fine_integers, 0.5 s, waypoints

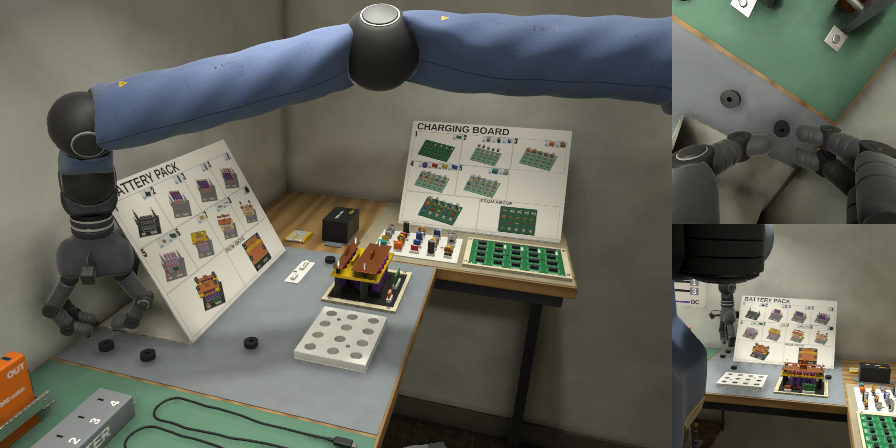R 1047 4 843, 8 -2 -100, 87 48 7, 24, tips 0 -24 158, 15 22 160, -15 22 160. Base. Camera 459 615 1320, 27 -90 -35, -96 -30 1
104676,366,84266,15557,26359,439,2376,0,-2404,15834,1517,2230,16028,-1517,2214,15985,0,0,0

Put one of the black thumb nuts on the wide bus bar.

104422,360,81377,15547,26454,332,2461,0,-2395,15837,1517,2239,16020,-1517,2282,16053,3,-2,2
